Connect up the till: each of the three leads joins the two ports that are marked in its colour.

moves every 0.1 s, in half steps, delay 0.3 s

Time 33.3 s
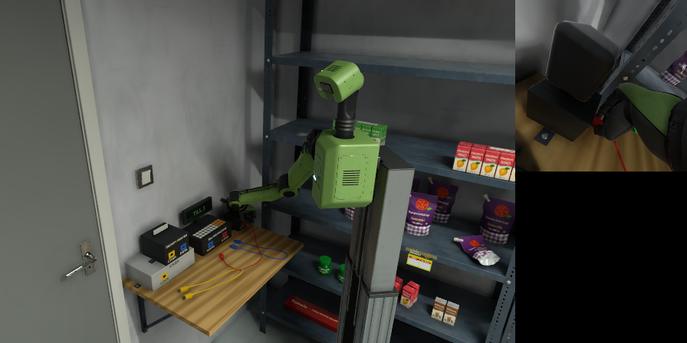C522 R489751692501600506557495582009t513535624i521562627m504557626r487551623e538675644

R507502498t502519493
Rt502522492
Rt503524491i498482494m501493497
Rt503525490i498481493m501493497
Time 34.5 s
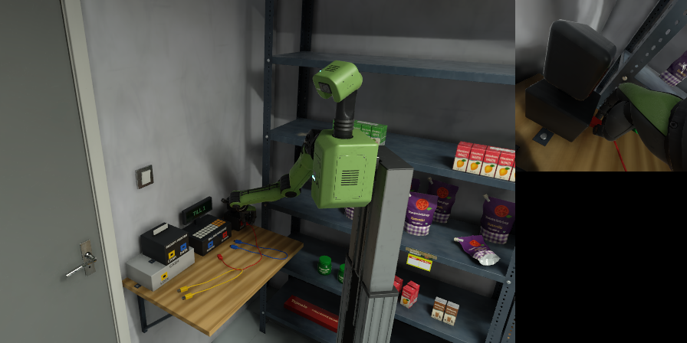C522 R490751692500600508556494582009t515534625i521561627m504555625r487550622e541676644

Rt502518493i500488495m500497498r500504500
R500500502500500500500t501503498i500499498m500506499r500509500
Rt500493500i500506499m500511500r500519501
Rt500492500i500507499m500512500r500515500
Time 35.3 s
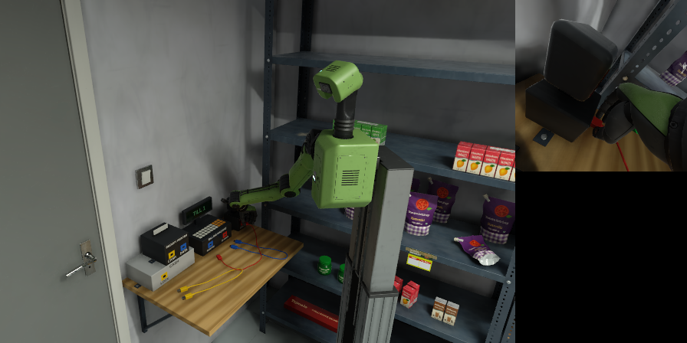C522 R490751693500600507556494582021t515529624i521565625m504565625r487566623e540675644

R511466490505500495500i500503500
R523438481512498493500i500503500
R536424472514498493500
R544434466514498493500
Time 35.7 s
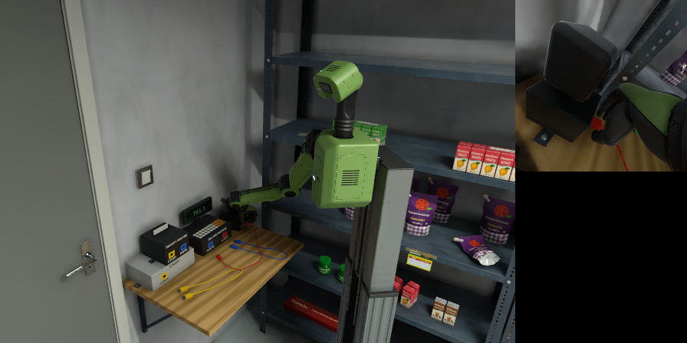C522 R490750692500600508556494582030t515525624i521569625m504570625r487569622e540675644

R531458475
hold
hold
hold
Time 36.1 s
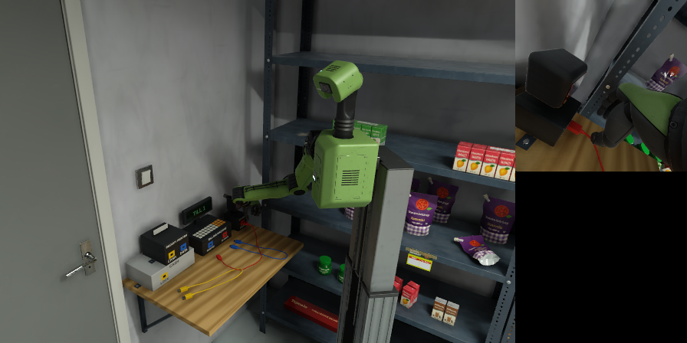C522 R496737688504599517555484582036t515522624i521572625m504572625r487572622e551675649

R500500500
R501500496500502500500
R495508478497514503500
R486518457495526505500
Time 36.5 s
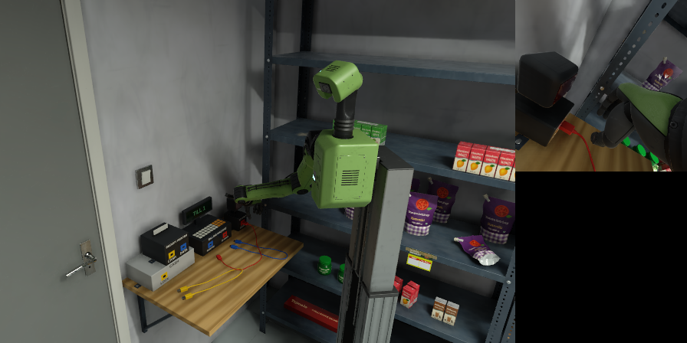C522 R498735687505598518555482582036t515521624i521572625m504572625r487572622e553674650

R481524444494534507500
R480522441496534507500
R480524439497534505500
R481522444497532503500
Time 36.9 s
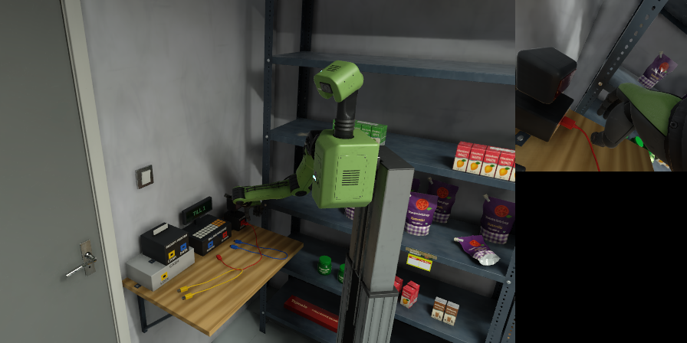C522 R497737683505599516562485577036t515521624i521572625m504572625r487572622e550676646

R487516462498522501500
hold
hold
hold
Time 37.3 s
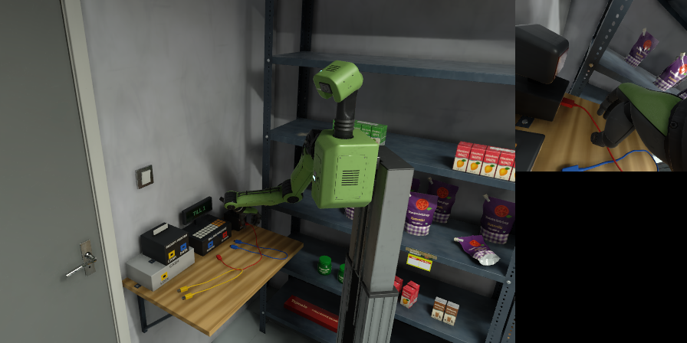C522 R493742670504599512579490560036t515521624i521572625m504572625r487572622e541680638

B500500501
B499500510
B497500526
R499498498 B495500545
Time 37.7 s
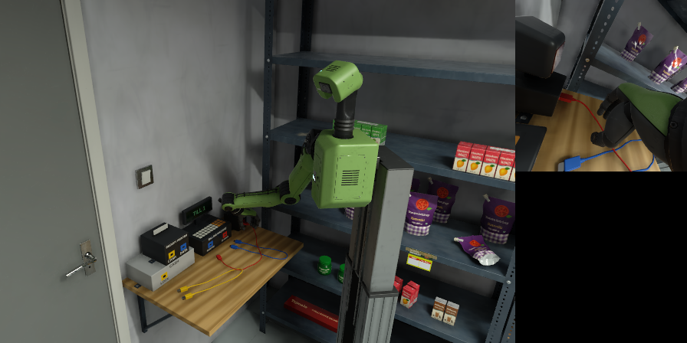C522 R492743669505599511582490557036t515521624i521572625m504572625r487572622e539680636

B493500559
R499498498 B493500566
B492500567
B493500562
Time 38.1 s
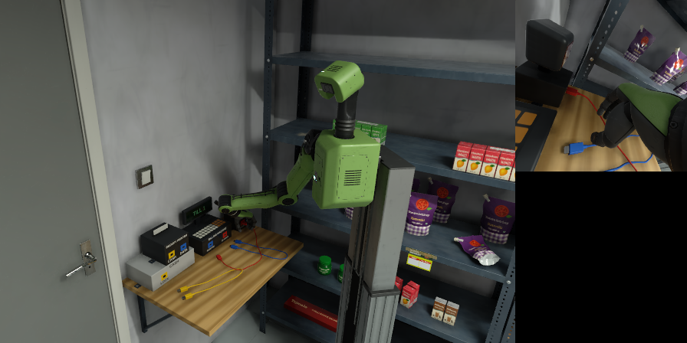C522 R486743662504599511578490562036t515521624i521572625m504572625r487572622e535680633

B494500552
B497500535
B499500517
hold
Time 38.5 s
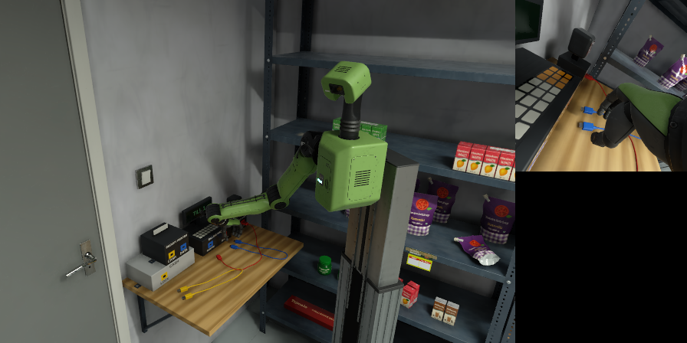C522 R471742642502599512565490576036t515521624i521572625m504572625r487572622e525680623

R501502502
hold
hold
hold
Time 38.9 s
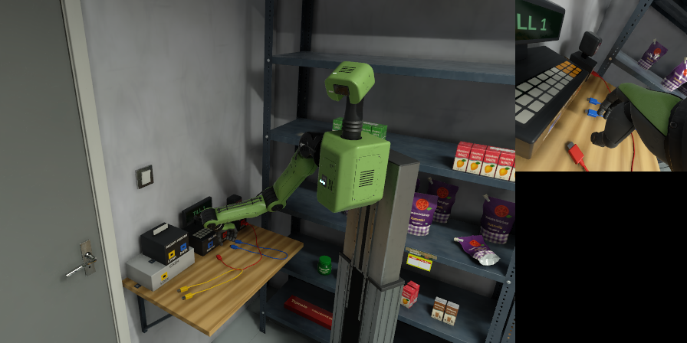C522 R466742635501599512560490580036t515521624i521572625m504572625r487572622e521680619

R495508470499514504500
R490516442498526508500
R486518433497530505500
R486516447498524500500
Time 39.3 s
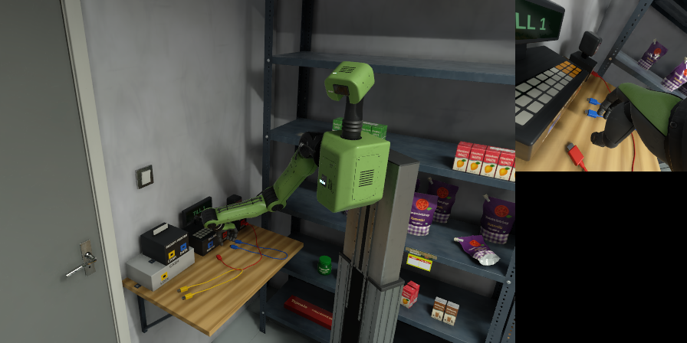C522 R466743635501599512560490580036t515521624i521572625m504572625r487572622e521680619

R491510469498514500500
R497504489
hold
hold
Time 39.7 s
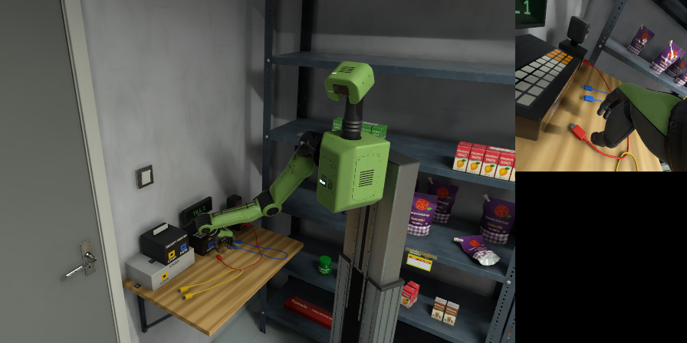C522 R464746624500599511573493568036t515521624i521572625m504572625r487572622e515681610

R492518508498500500500
R483538516496502499500
R483550518494502500500
R486550515493502502500
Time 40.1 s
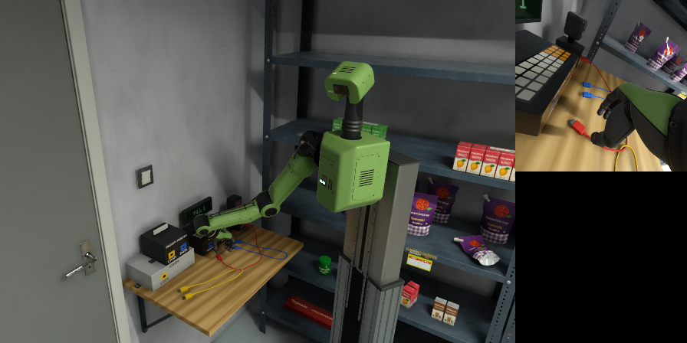C522 R464746623500599510575493566036t515521624i521572625m504572625r487572622e514680608

R494542509495502503500
R497528503495502503500t500505500i500496500m500496500r500495500
R500518500i500495500m500495500r500494500
R500510500t500505500m500495500r500494500
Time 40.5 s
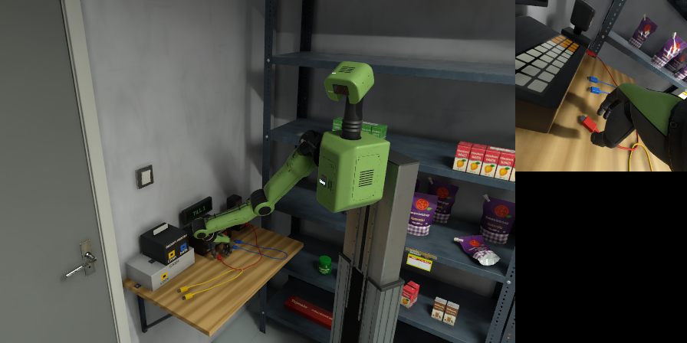C522 R461755626500600506576496565036t515521624i521572625m504572625r487572622e508677605

Rt501504500i500495500m500495500r500494500
R503506503t501504500i500495500m500495500r500494500
Ri500495500m500495500r500494500
Rt501504500i500495500m500495500r500494500
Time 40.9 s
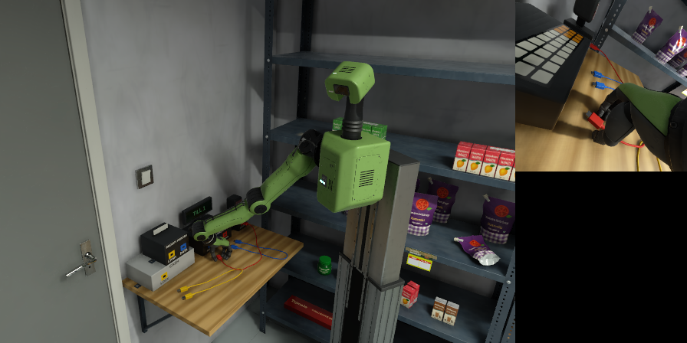C522 R460759626499600504576498565027t514526624i521567625m504568625r487567622e504674603

Rt501504500i500495500m500495500r500494500
Rt501504500i500495500m500495500r500494500
Rt501500500i500500499m500495500r500494499
Ri500501499m500495500
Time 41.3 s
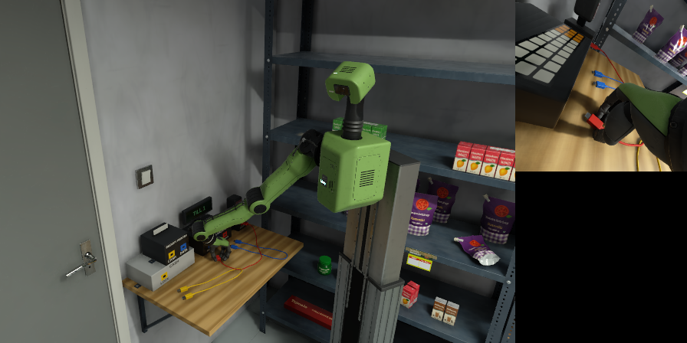C522 R459759626498600504576499565019t514528624i521562625m504562625r487559622e503674603

R507500504t502505499i500496499m500499500r500499500
R508492502503500497500t503515497i499491498m500499499
R511478497505500497500t503524493i499487496m500497498
R515462491507498498500t502524492i499486495m500494497
